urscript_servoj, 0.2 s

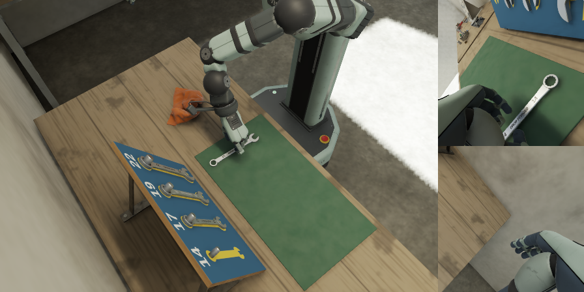R joints 155 42 57 108 71 -15 -27, 487 -222 229, 0 0 -100, 100 0 0, 81, tips 13 -10 103, 18 89 104, 3 90 105, -11 90 102. L joints 126 7 33 87 76 -24 58, 522 255 17, 0 -6 -100, -4 -100 6, 17, tips 13 -19 90, 14 -60 92, 5 -37 63, -8 -34 56. Torso joints 634. Base. Camera 846 706 918, -28 -45 -85, -81 58 -4
servoj([2.7037, 0.7276, 0.9992, 1.8872, 1.2380, -0.2667, -0.4687]) # right
rq_move(0) # right
set_thumb([0.013, -0.010, 0.103]) # right
set_index([0.018, 0.089, 0.104]) # right
set_middle([0.003, 0.090, 0.105]) # right
set_ring([-0.011, 0.090, 0.102]) # right
servoj([2.1930, 0.1283, 0.5762, 1.5172, 1.3188, -0.4181, 1.0042]) # left
rq_move(203) # left
set_thumb([0.013, -0.019, 0.090]) # left
set_index([0.014, -0.060, 0.092]) # left
set_middle([0.005, -0.037, 0.063]) # left
set_ring([-0.008, -0.034, 0.056]) # left
set_torso([0.634])
set_base([0.000, 0.000, 0.0000])

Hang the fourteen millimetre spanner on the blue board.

servoj([2.7048, 0.7265, 0.9995, 1.8846, 1.2389, -0.2688, -0.4702]) # right
servoj([2.1867, 0.1297, 0.5488, 1.5288, 1.2848, -0.4229, 1.0233]) # left
rq_move(202) # left
set_torso([0.633])
set_base([0.000, 0.000, -0.0002])
